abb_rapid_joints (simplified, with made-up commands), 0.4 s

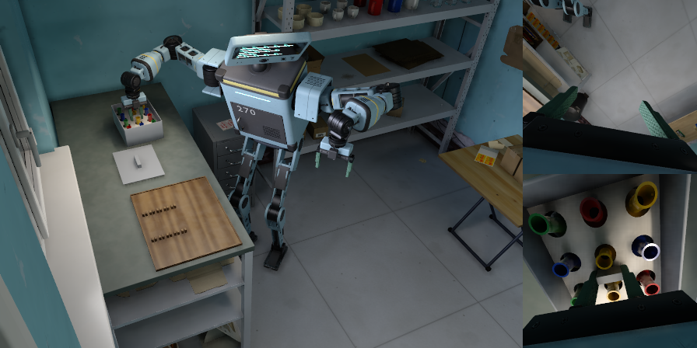R joints 108 118 -95 115 88 -80 -58, 222 -609 79, 0 0 -100, -81 59 0, 39. L joints 21 111 12 112 113 -90 25, 378 456 262, 0 0 -100, 0 100 0, 110. Torso joints 438. Base. Camera 1763 779 1376, -70 -32 -64, -43 90 3
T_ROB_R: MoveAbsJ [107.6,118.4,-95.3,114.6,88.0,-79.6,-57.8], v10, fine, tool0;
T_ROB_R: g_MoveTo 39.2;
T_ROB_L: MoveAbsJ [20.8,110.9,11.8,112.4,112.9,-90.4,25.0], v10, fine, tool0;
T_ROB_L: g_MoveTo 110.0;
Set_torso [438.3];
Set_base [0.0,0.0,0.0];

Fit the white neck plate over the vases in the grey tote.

T_ROB_R: MoveAbsJ [107.3,118.1,-95.6,114.7,87.5,-79.3,-56.7], v10, fine, tool0;
T_ROB_R: g_MoveTo 50.2;
T_ROB_L: MoveAbsJ [20.7,111.0,11.8,112.3,112.9,-90.3,25.0], v10, fine, tool0;
Set_base [0.1,0.1,0.0];
